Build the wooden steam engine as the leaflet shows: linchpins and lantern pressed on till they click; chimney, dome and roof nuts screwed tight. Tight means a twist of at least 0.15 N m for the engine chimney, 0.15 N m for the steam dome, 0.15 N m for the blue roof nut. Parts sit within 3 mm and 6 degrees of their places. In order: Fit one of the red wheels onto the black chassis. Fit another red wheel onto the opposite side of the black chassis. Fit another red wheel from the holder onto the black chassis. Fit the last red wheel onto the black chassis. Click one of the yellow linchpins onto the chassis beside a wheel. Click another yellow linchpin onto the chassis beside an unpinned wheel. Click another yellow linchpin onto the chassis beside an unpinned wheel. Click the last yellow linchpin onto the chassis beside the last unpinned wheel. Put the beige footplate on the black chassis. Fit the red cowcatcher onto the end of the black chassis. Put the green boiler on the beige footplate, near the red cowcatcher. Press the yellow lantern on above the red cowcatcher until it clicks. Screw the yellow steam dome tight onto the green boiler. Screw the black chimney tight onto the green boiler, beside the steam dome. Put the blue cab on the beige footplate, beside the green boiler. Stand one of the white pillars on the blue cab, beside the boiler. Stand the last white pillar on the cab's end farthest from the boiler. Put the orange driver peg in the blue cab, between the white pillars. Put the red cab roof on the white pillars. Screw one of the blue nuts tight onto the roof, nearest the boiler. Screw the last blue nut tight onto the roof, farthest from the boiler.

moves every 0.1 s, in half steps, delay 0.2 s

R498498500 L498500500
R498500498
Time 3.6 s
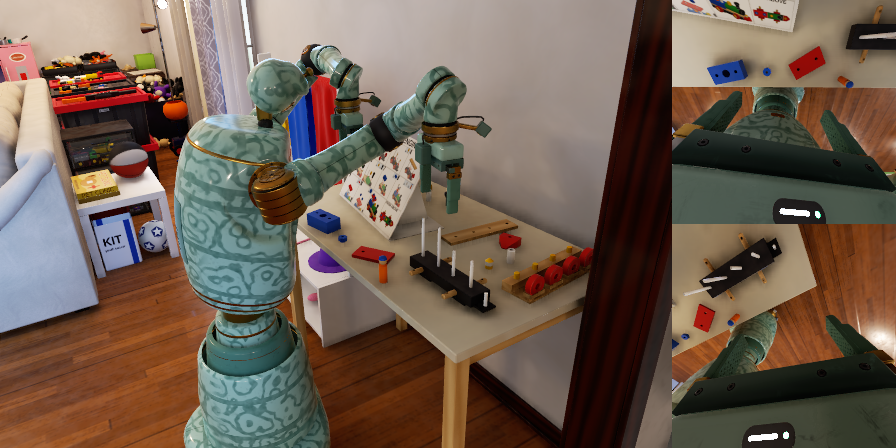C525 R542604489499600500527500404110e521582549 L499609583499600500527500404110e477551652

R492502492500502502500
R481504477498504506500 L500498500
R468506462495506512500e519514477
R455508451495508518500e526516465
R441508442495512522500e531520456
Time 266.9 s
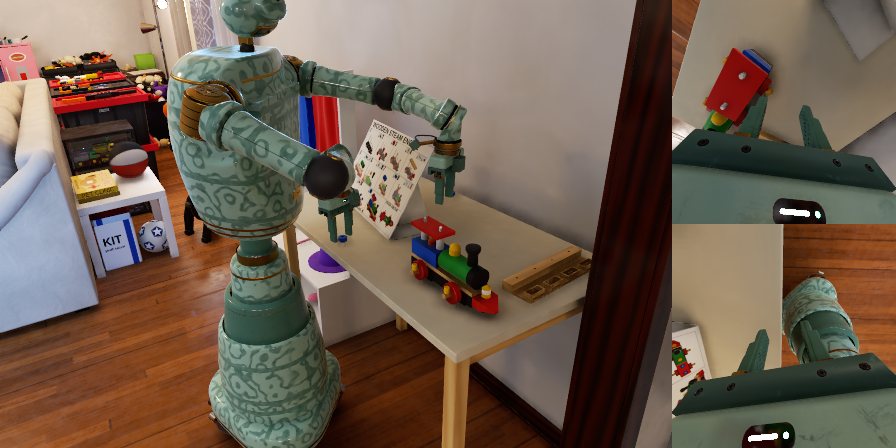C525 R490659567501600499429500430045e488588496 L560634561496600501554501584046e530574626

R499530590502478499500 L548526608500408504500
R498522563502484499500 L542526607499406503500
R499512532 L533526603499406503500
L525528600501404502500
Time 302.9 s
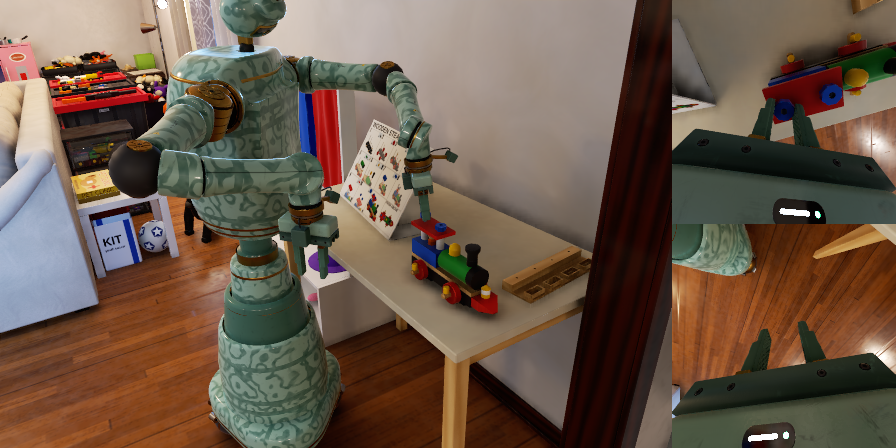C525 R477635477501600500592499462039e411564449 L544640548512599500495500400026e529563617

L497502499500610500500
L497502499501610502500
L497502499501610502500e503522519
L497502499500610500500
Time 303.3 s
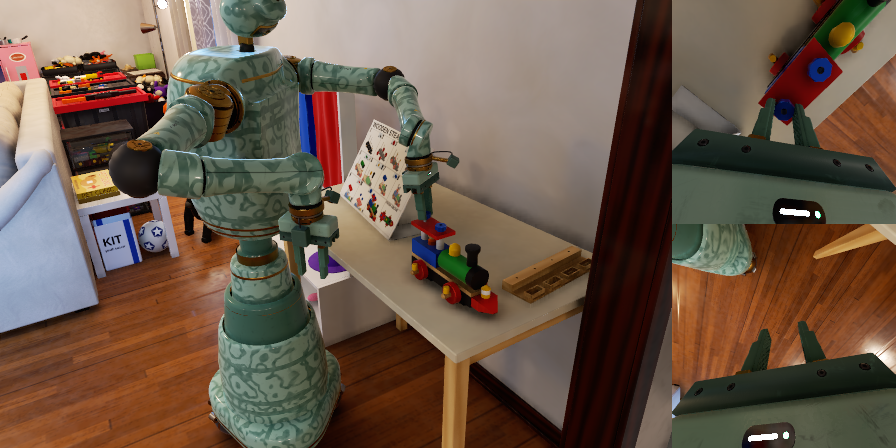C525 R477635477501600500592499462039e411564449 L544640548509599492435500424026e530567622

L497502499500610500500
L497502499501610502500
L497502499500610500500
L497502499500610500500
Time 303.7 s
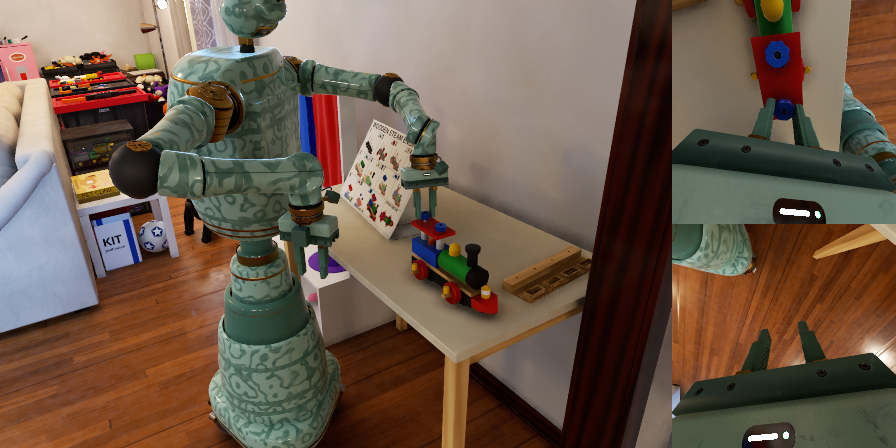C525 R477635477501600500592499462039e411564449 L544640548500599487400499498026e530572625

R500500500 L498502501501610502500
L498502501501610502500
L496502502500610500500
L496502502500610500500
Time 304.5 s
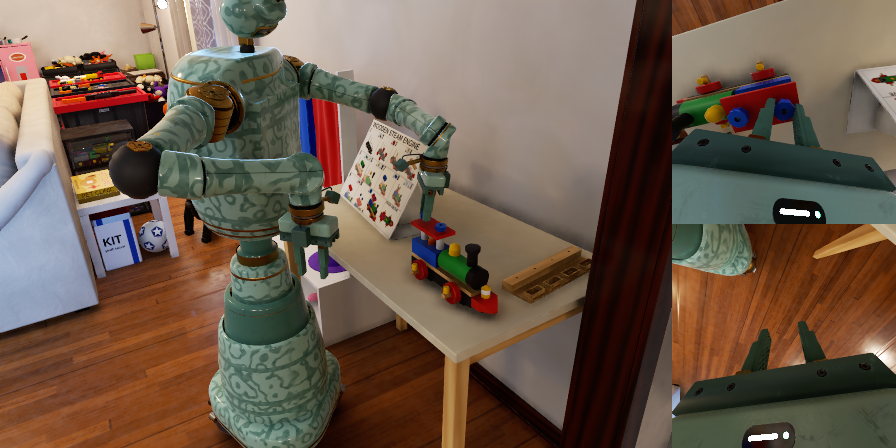C525 R477636476501600500592499462039e411564449 L544640548486599501509500600025e526580616

L498502501500608500500
L499502503500610500500
L499502503500610500500
L498502501500602500500
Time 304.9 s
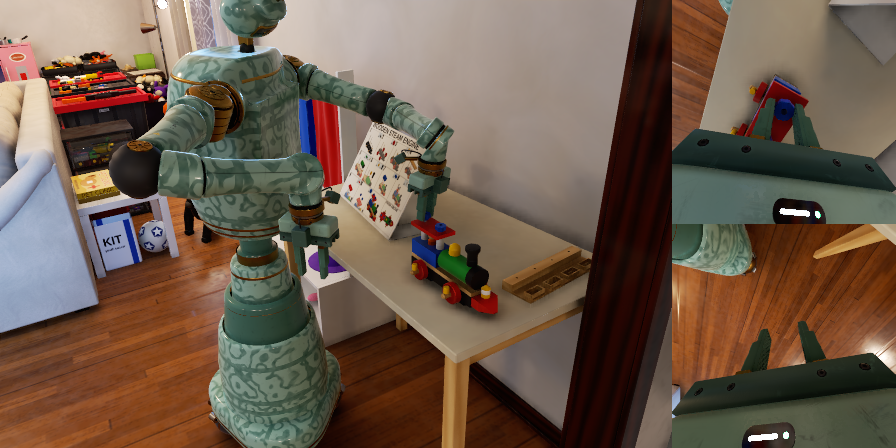C525 R477636476501600500592499462039e411564449 L544641548492599510580501560025e524581611

L498502501501564502500
L498500501501522502511
hold
hold
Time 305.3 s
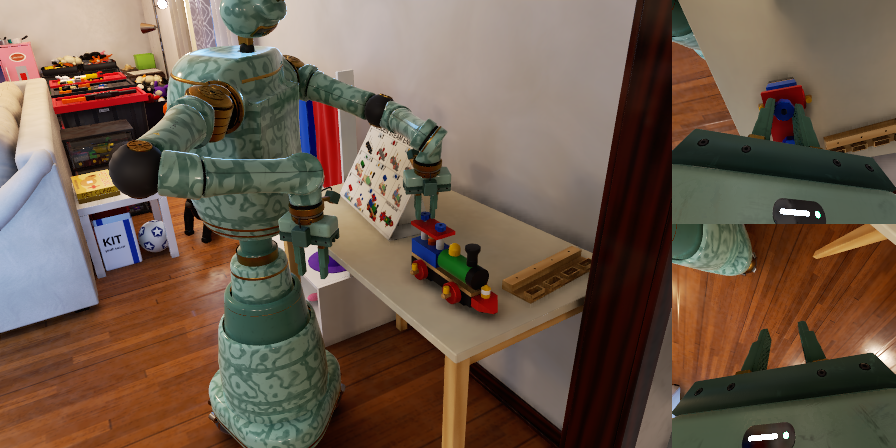C525 R477636476501600500592499462039e411564449 L544641548499599513600501505028e522583611

hold
L500500500499492498500
L500500500496452497500
L498500501495410498500
L498498501495392498500e511486517
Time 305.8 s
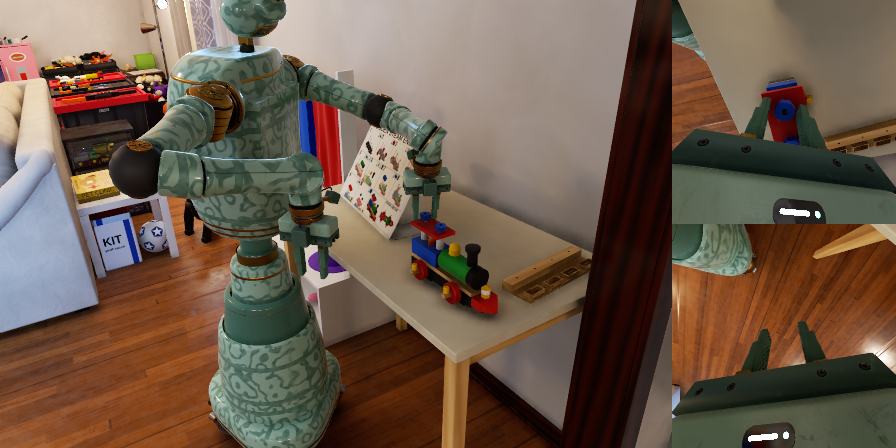C525 R477636476501600500592499462039e411564449 L544641548498599513600501507036e522583611

L500498500495390496500
L499498498496390493500
L499498498496390493500
L500498500497390495500
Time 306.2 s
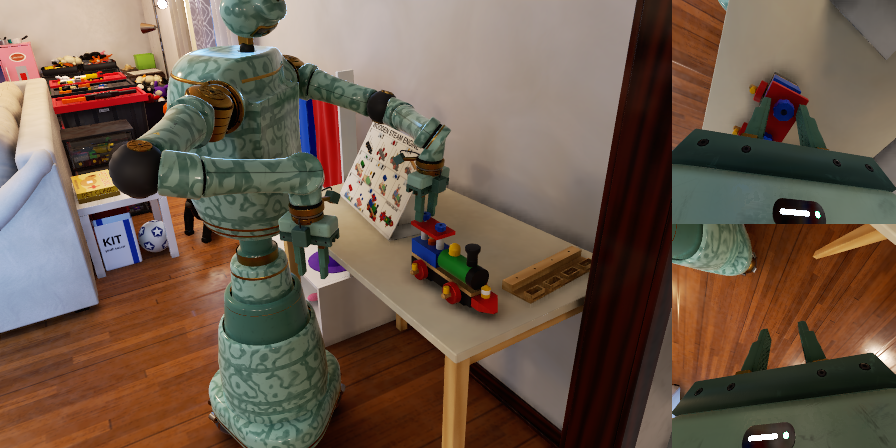C525 R477636476501600500592499462039e411564449 L544641548493600506568500574036e524581614

L501500502499390494500
L500500500501390493500
L500498500502390495500e507476501
L500498500501390497500
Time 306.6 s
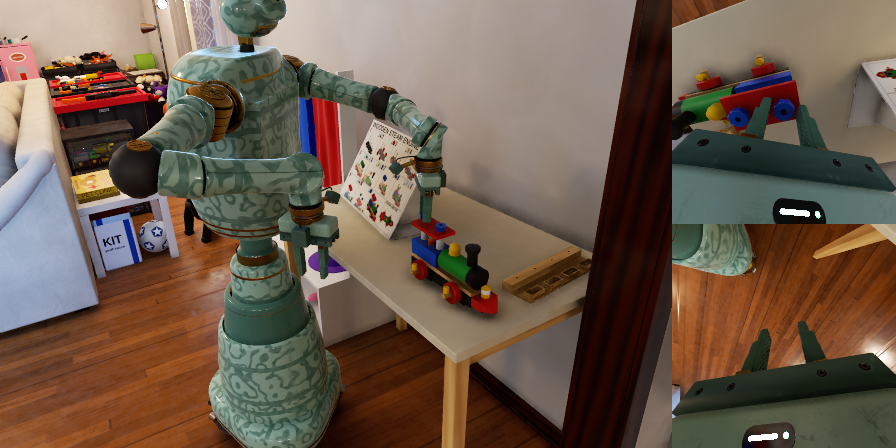C525 R477636476501600500592499462039e411564449 L544641548496600500489500599036e527579618

L500498500502388499500
L501500502500390500500
L500498500500390500500
L498498501500390500500
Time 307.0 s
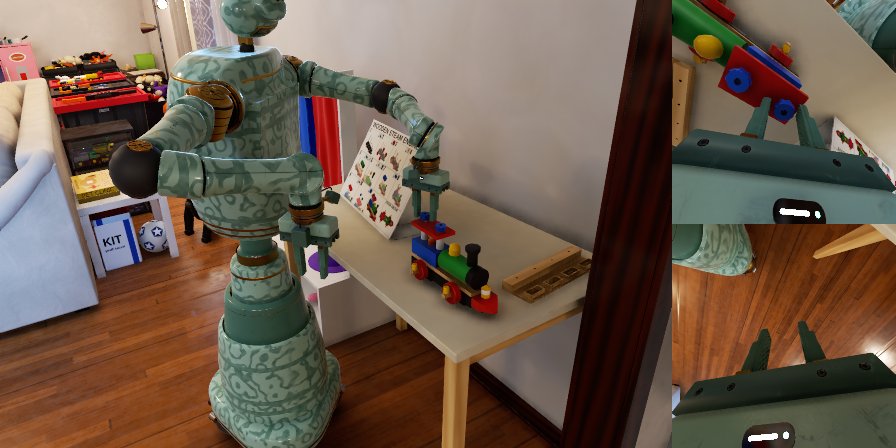C525 R477636476501600500592499462039e411564449 L544641548499600500418499557036e528575618

L498498501500388500500
L499500503500390500500
L501500502500390500500e502474495
L500498500500390500500
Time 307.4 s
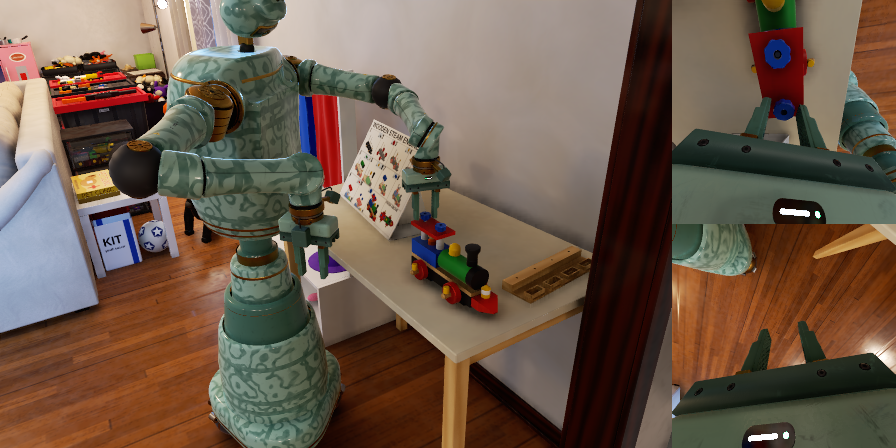C525 R477636476501600500592499462039e411564449 L544641548499600500403499476036e528571618

L498498501500390500500
L497498499500390500500
L500498500500390500500
L498498501499390498500
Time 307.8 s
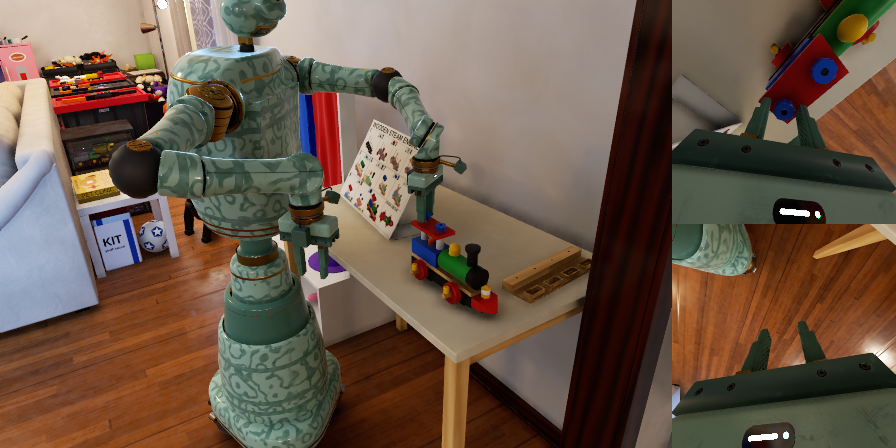C525 R477636476501600500592499462039e411564449 L544641548499600500454500411036e528566617

L498498501499396498500
L498498501500436500500
L500498500500480500463
hold
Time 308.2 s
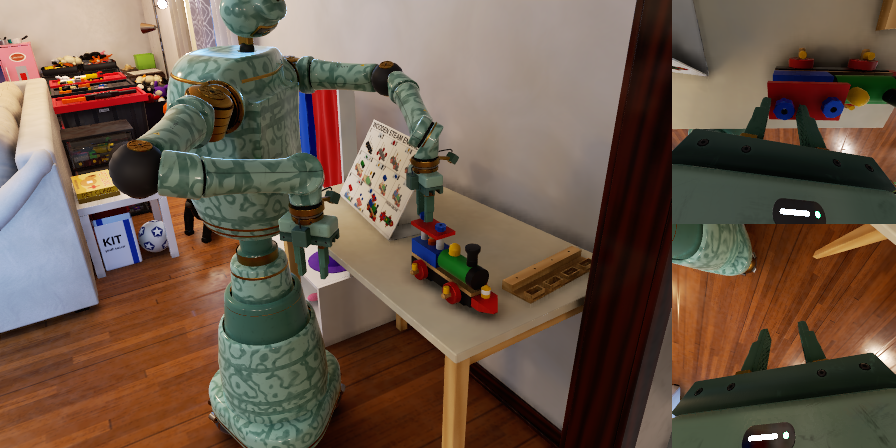C525 R477636476501600500592499462039e411564449 L544641548500600500534500406036e528562615

hold
hold
hold
hold
L499500503498546501500e503504505
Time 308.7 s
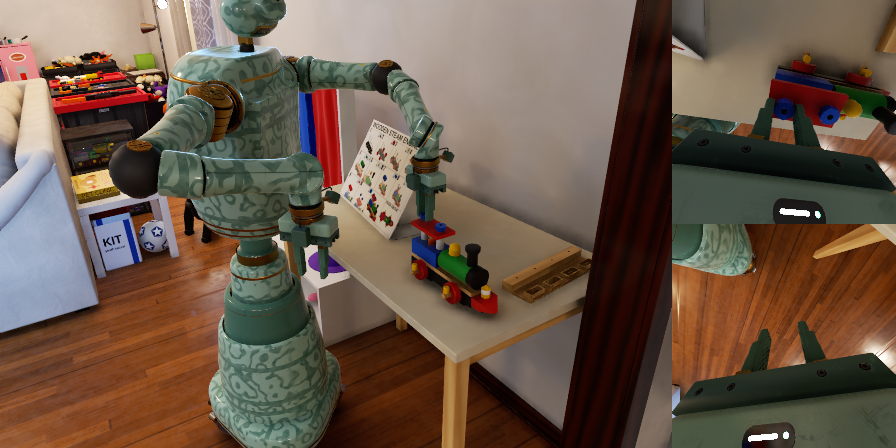C525 R477636476501600500592499462039e411564449 L544641548500600501543501410027e528561615

L501502502498594501500
L500502500500610500500
L501502502500610500500
L501502502500610500500
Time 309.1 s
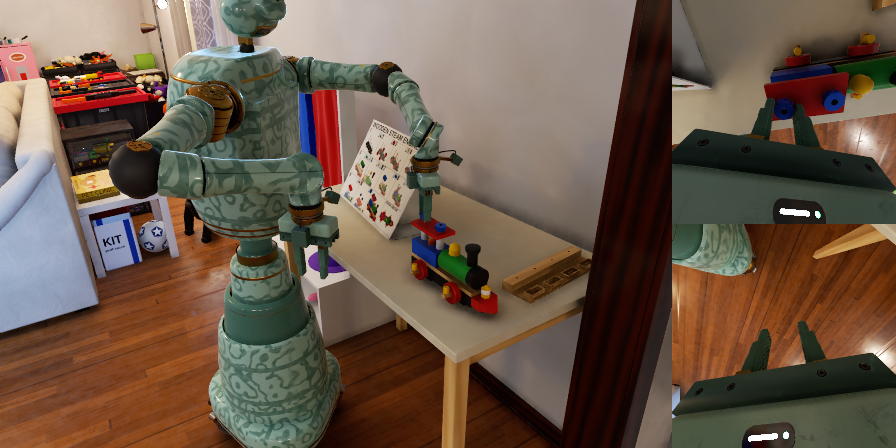C525 R477636476501600500592499462039e411564449 L544641548500600500498500400027e528563616

L500502500500610500500
L500502500501610502500
L500502500501610502500
L500502500500610500500e499516503
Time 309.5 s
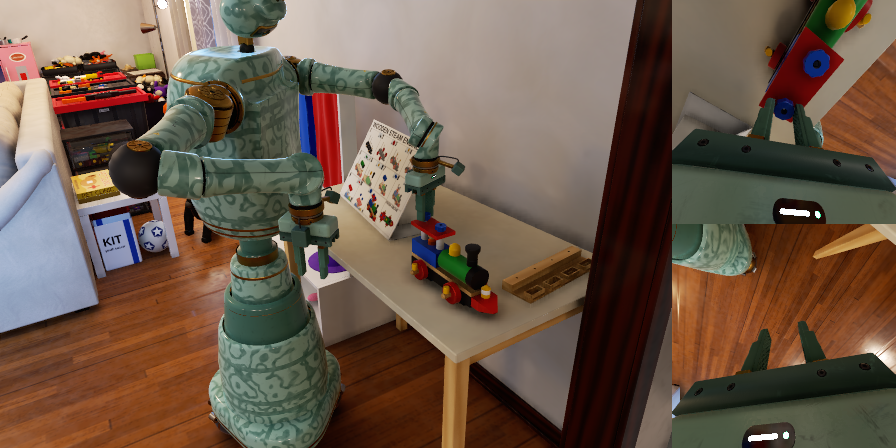C525 R477636476501600500592499462039e411564449 L544641548500600500424500436027e529568617

L500502500500612500500
L500502500500612500500
L500502500500610500500
L499502498501610502500
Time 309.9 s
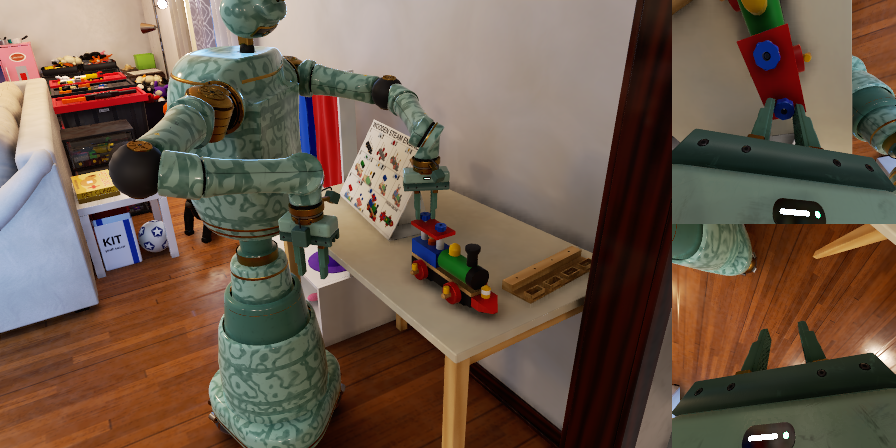C525 R477636476501600500592499462039e411564449 L544641548499600500401499515027e528572618

L497502499501610502500
L498504501500612500500
L498502501501612502500
L498502501501610502500
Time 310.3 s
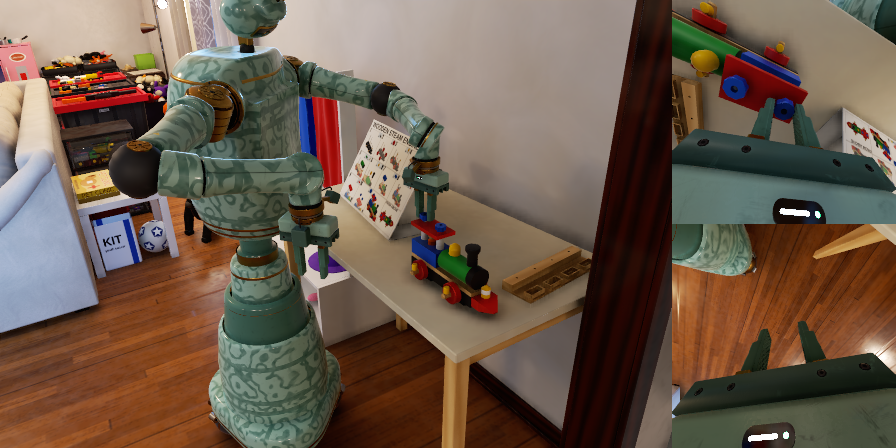C525 R477636476501600500592499462039e411564449 L544641548499600500446500584027e527577618

L498504501500610500500e497512499
L498504501501610502500
L498502501501610502500
L496504502500610500500
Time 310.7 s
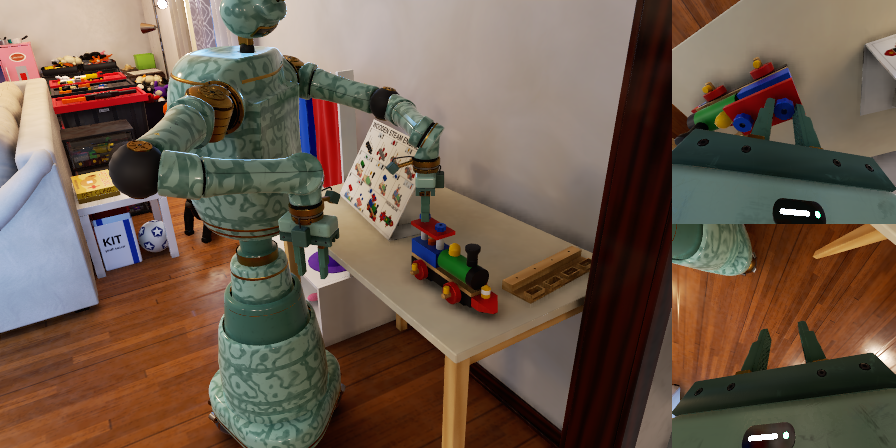C525 R477636476501600500592499462039e411564449 L544641548499600500528500596027e527580619

L496504502500612500500
L498502501501612502500
L499502503501604502500
L499502503500562500500
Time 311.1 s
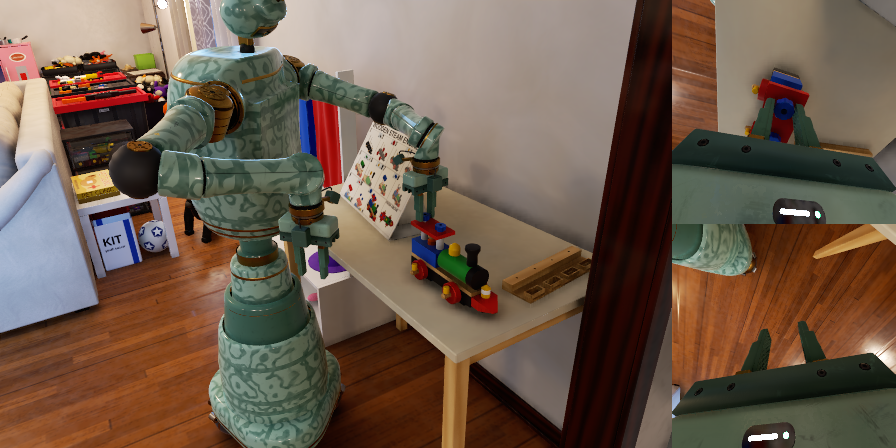C525 R477636476501600500592499462039e411564449 L544641548499600500591501542027e526583618

L499502503500520500510
hold
hold
hold
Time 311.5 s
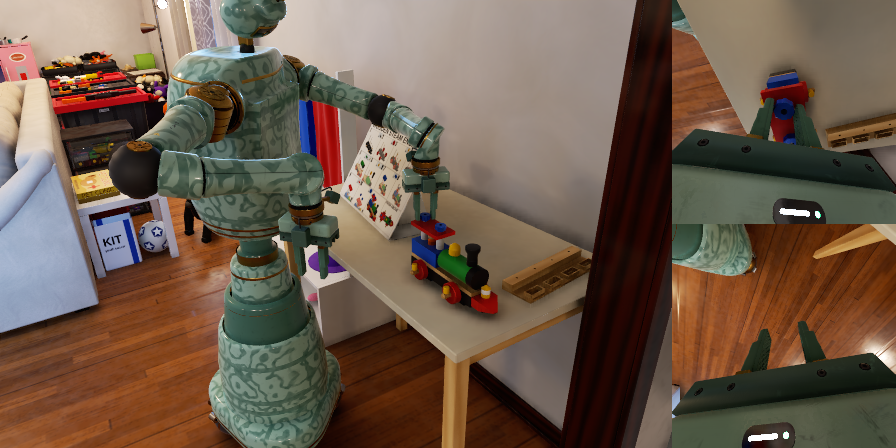C525 R477636476501600500592499462039e411564449 L544641548499600500600501505037e525585618

L498498501500492500500
L500498500500454500500
L500498500500414500500
L499498498500398500500
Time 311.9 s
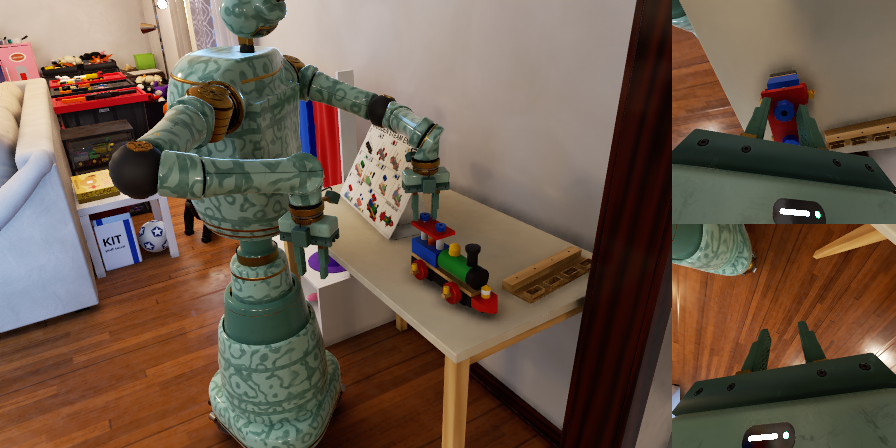C525 R477636476501600500592499462039e411564449 L544642548499600500599501512037e525585618

L497500499502396499500
L500500500502394499500e504480500
L500498500499394498500
L500498500500394500500
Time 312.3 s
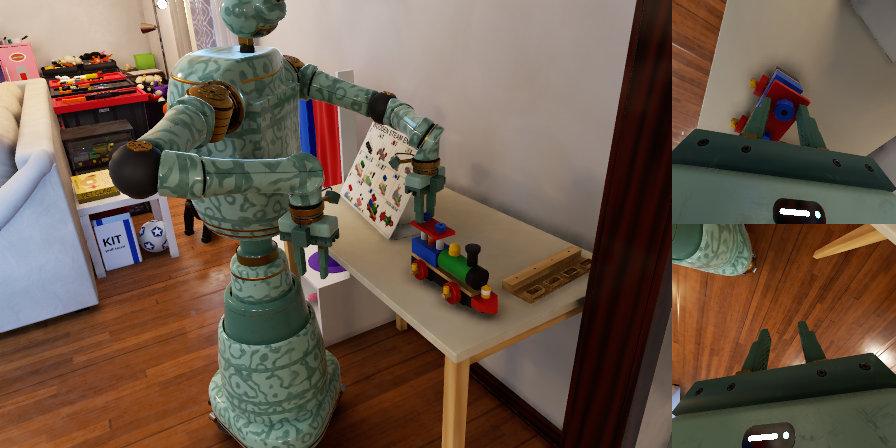C525 R477636476501600500592499462039e411564449 L544642548499600501562500578037e526583618

L500498500500394500500
L498498501500394500500
L499500503500394500500
L501500502500394500500
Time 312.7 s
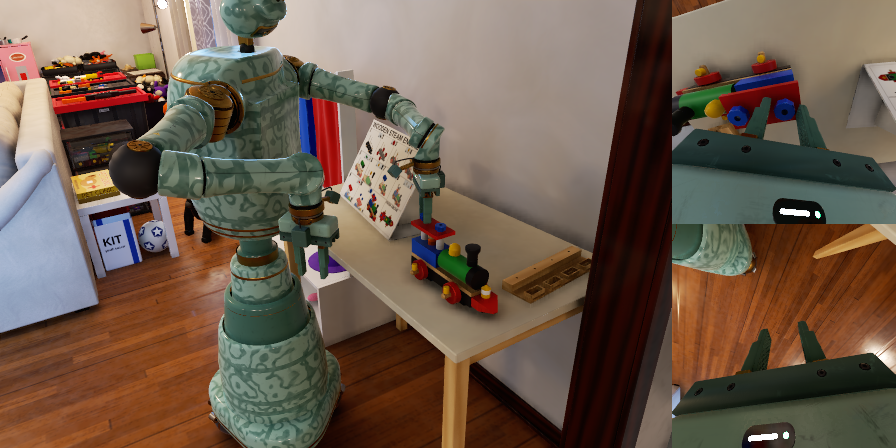C525 R477636476501600500592499462039e411564449 L544641548499600500485500599037e527579618

L500498500500394500500
L500498500500396500500e504478498
L498498501500394500500
L498498501500394500500
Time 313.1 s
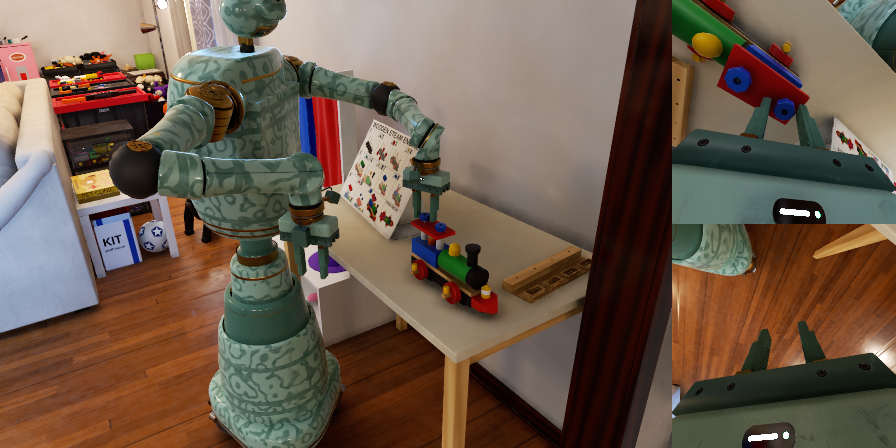C525 R477636476501600500592499462039e411564449 L544641548499600500418499557037e527577618

L500500500500394500500
L501500502500394500500
L498498501500396500500
L498498501500394500500
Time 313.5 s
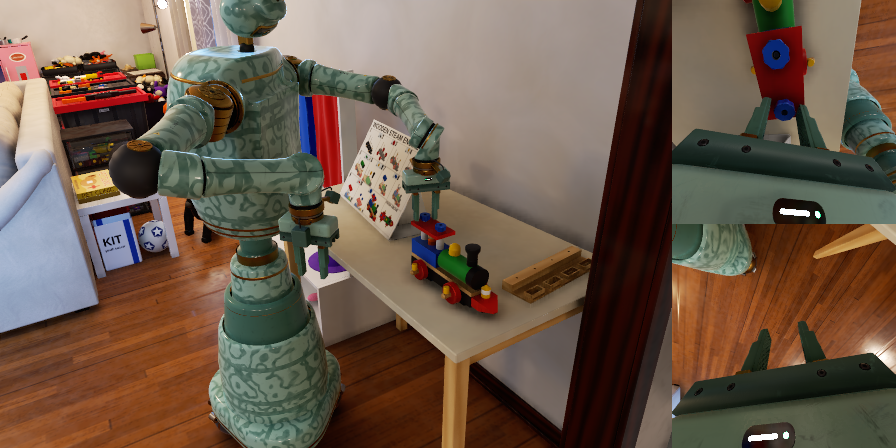C525 R477636476501600500592499462039e411564449 L544642548499600500402499479037e528572618

L500498500500394500500e502474495
L498498501500396500500
L498498501500394500500
L498498501500394500500
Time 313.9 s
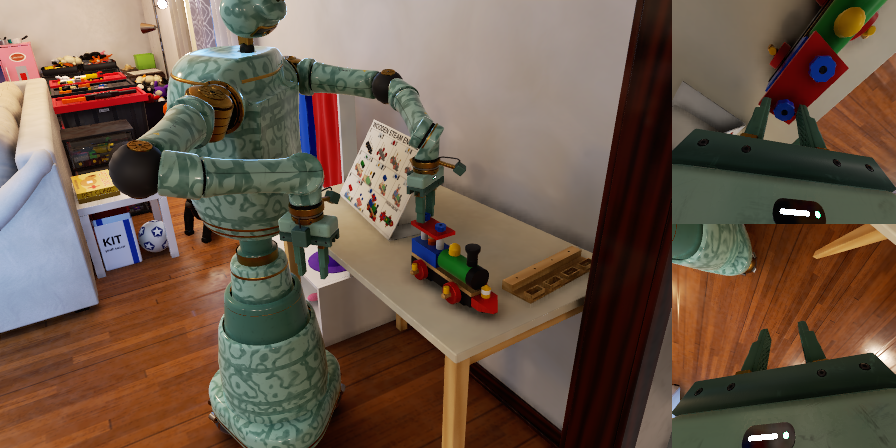C525 R477636476501600500592499462039e411564449 L544642548499600500448500415037e528568617

L498498501500394500500
L500498500500394500500
L500500500500402500500
L500498500500438500500
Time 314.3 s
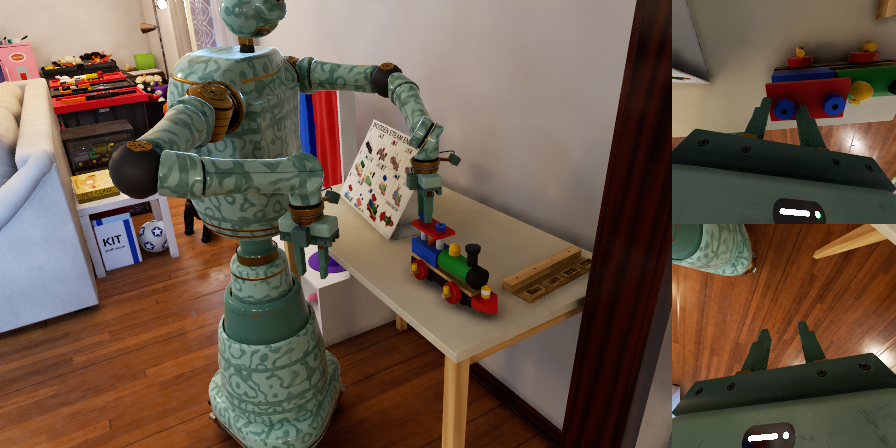C525 R477636476501600500592499462039e411564449 L544641548499600500526501403037e528563616

L498498501500480500463
L498500501500498500500
hold
hold
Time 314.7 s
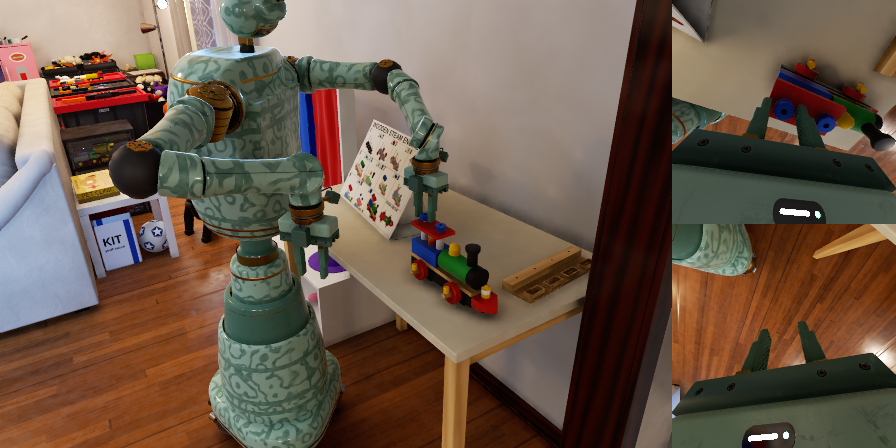C525 R477636476501600500592499462039e411564449 L544641548499600501560501420026e528561614

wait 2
L500500500499546498500
L501502502499592498500e502514508
L501502502500606500500
L501502502500604500500
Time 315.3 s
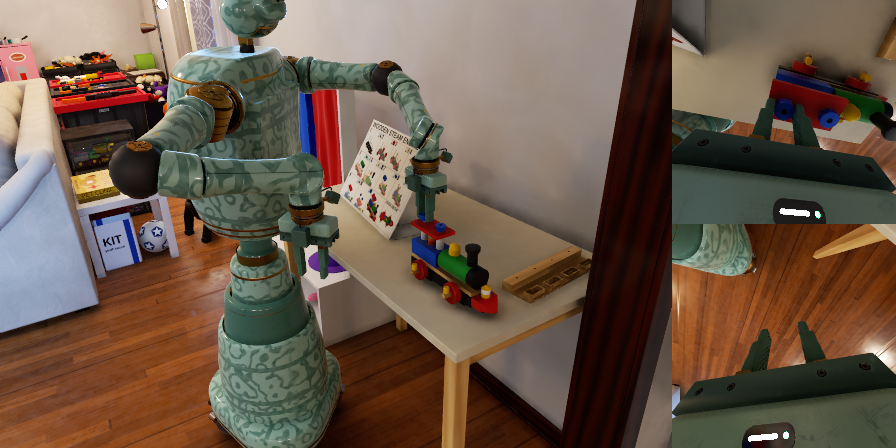C525 R477636476501600500592499462039e411564449 L544641548500600500538501408025e528562615

L501502502500606500500
L501502502500606500500
L501502502500606500500
L500502500500606500500
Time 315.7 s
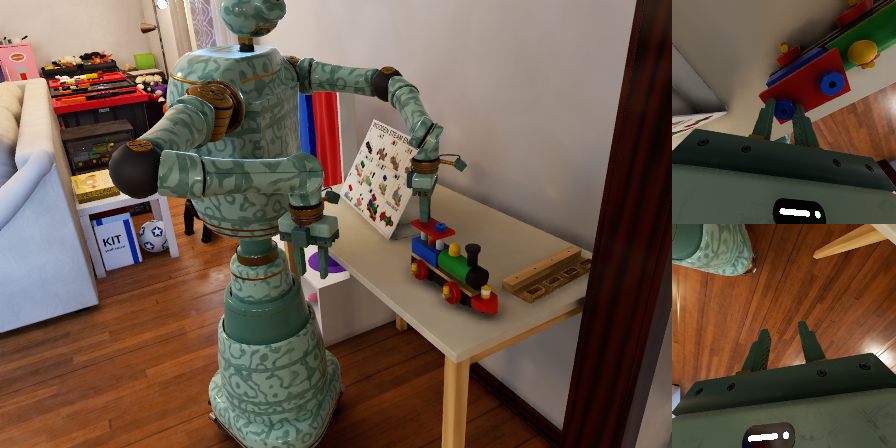C525 R477636476501600500592499462039e411564449 L544641548500600500459500409025e528566617

L500502500500606500500
L500502500501606502500
L500502500500606500500e498514501
L500502500500606500500
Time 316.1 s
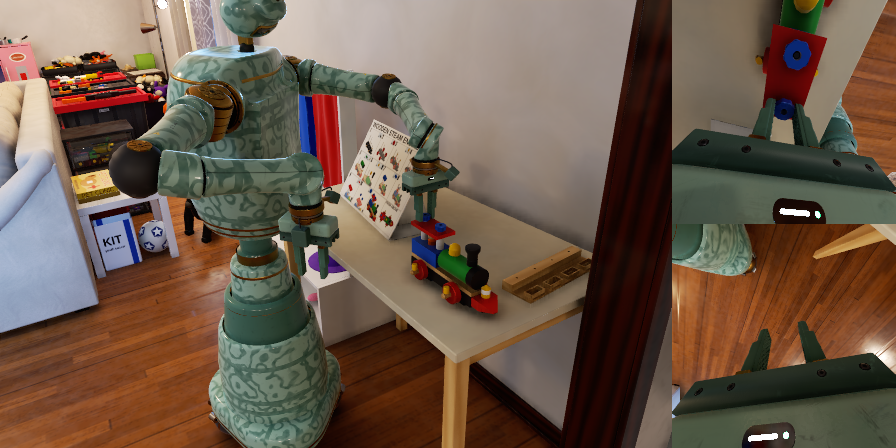C525 R477636477501600500592499462039e411564449 L544642548499600500406499466025e528571618

L500502500500606500500
L500502500500606500500
L500502500501606502500
L500502500501606502500
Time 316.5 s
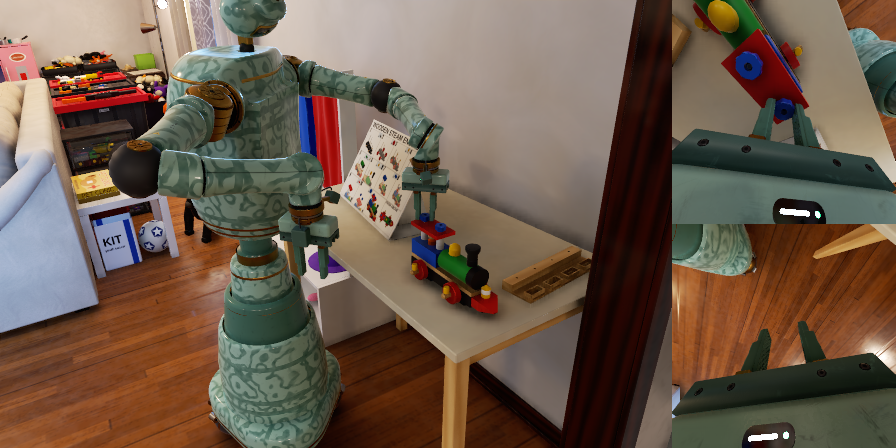C525 R477636476501600500592499462039e411564449 L544642548499600500411500546025e528575618

L498502501500606500500
L498502501500606500500
L498502501501606502500
L498502501501606502500
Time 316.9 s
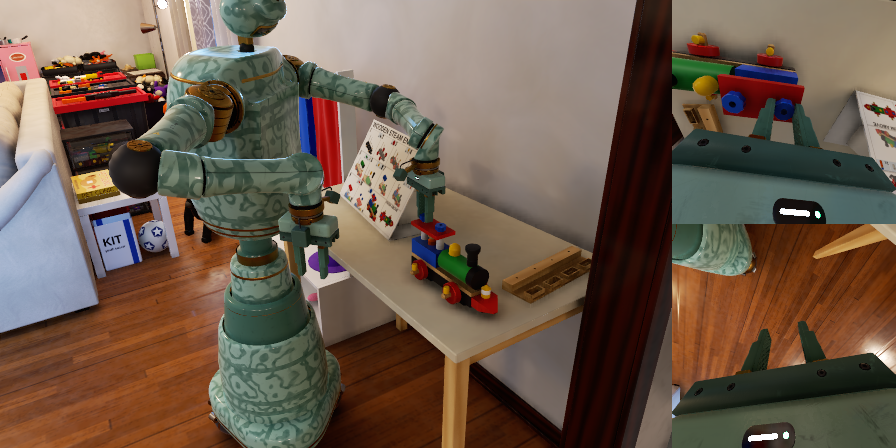C525 R477636476501600500592499462039e411564449 L544642548499600500472500596025e527579618

L498502501501606502500e497510499
L498502501501606502500
L498502501503606501500
L498502501502606499500
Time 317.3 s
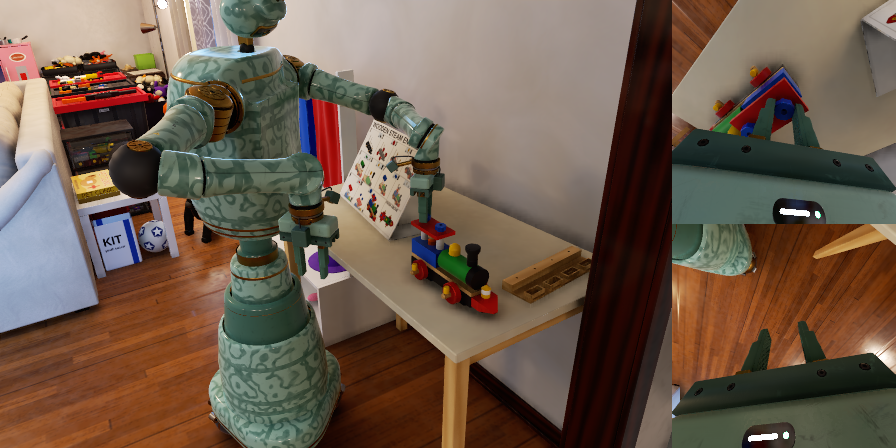C525 R477636476501600500592499462039e411564449 L544642548499600500551501586025e526582619

L499502503500606500500
L499502503500598500500
L498502501502560499500
L498502501502520499511
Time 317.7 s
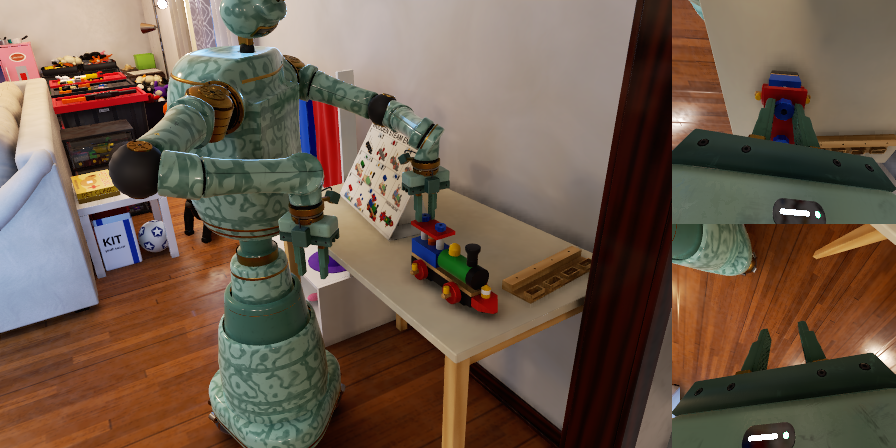C525 R477636476501600500592499462039e411564449 L544642548499600500597501522025e525585619

hold
L501500502500500500500
hold
L500498500500492500500
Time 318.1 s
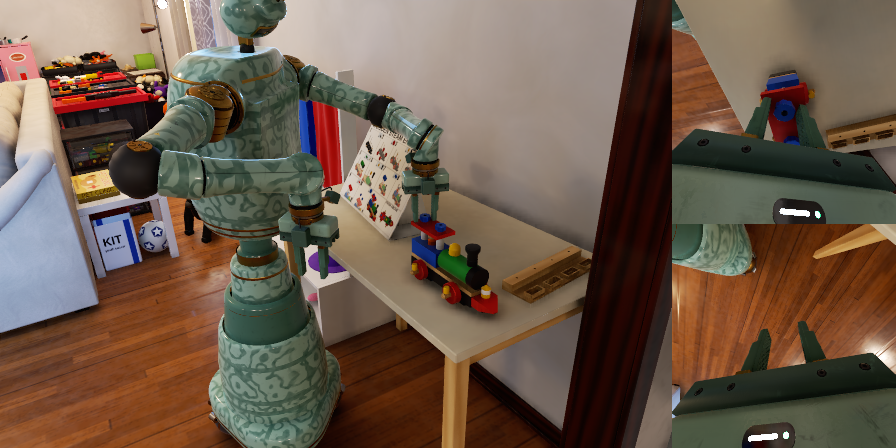C525 R477636476501600500592499462039e411564449 L544642548499600500600500505036e525586618

L500498500500452500500
L498498501500412500500
L498498501500394500500
L500500500500390500500e506480499
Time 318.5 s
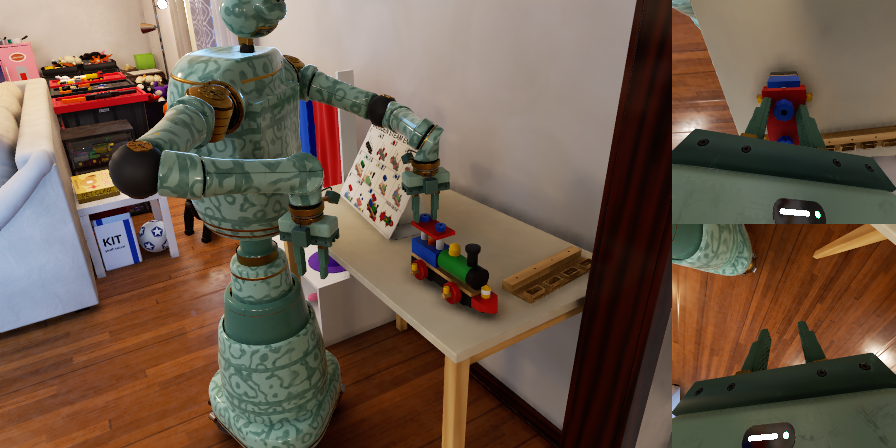C525 R477636476501600500592499462039e411564449 L544642548499600500596501529036e525585618

L500500500500390500500
L500498500500392500500
L500498500500392500500
L500498500500390500500
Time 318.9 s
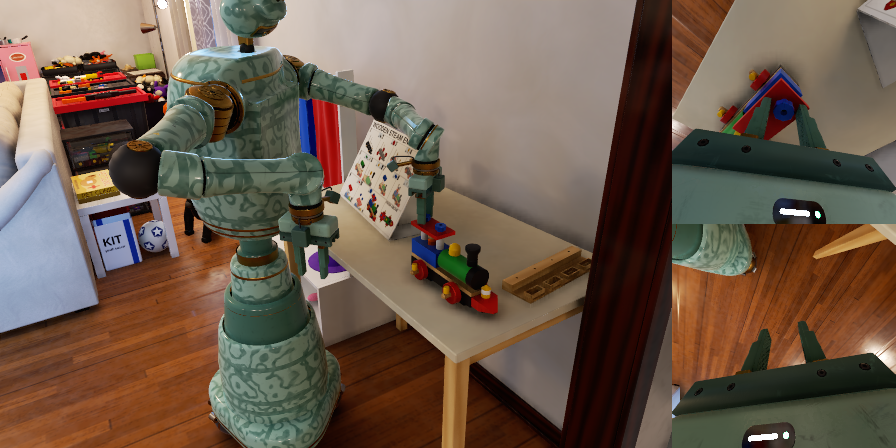C525 R477636476501600500592499462039e411564449 L544642548499600500542500591036e526582618

L498500501500390500500
L498498501500392500500
L501498502500392500500
L500500500500390500500
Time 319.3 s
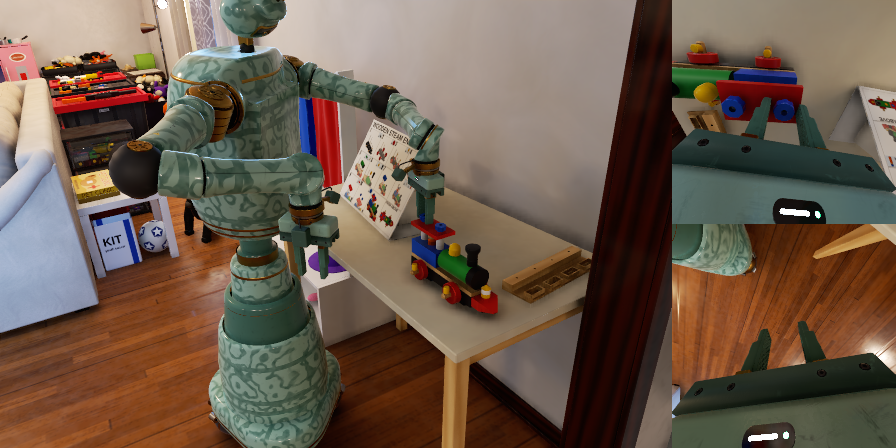C525 R477636476501600500592499462039e411564449 L544642548499600500460500592036e527579618

L500500500500390500500
L500498500500392500500e504476495
L498498501500392500500
L498498501500390500500
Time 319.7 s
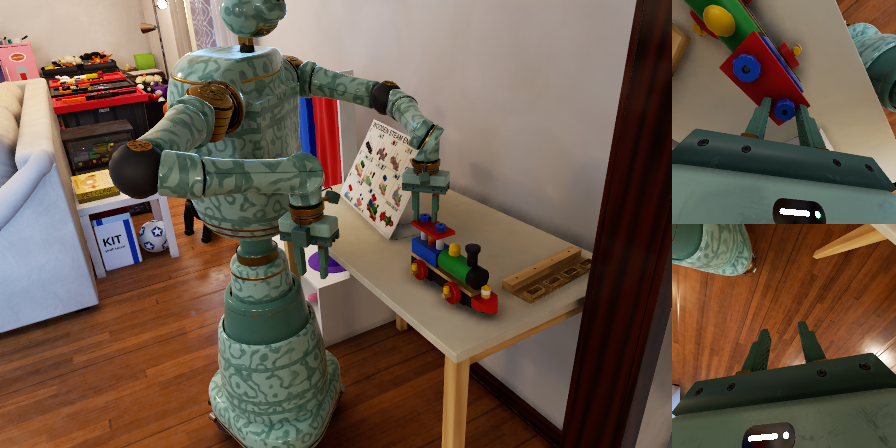C525 R477636476501600500592499462039e411564449 L544642548499600500405499532036e528576618

L501498502500390500500
L501498502500392500500
L498498501500392500500
L498498501500390500500
